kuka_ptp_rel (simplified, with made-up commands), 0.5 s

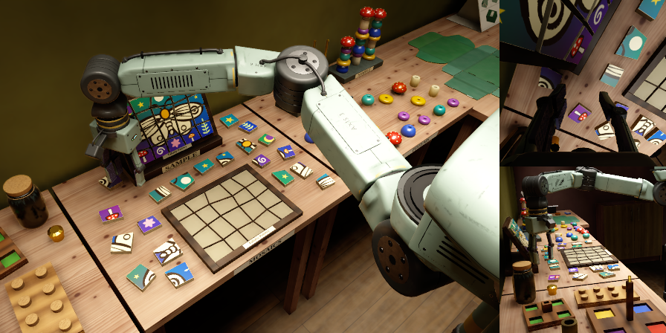R joints 21 103 -97 75 105 -88 117, 807 170 758, -1 0 -100, -90 -44 1, 54. Torso joints 515. Base. Camera 151 433 1418, 52 -51 -69, -68 -73 3

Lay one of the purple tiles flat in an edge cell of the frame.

PTP_REL {A1 -9.91, A2 -3.28, A3 -2.57, A4 -18.75, A5 -1.02, A6 -0.68, A7 4.46}
SET_torso({t1 -1.0})
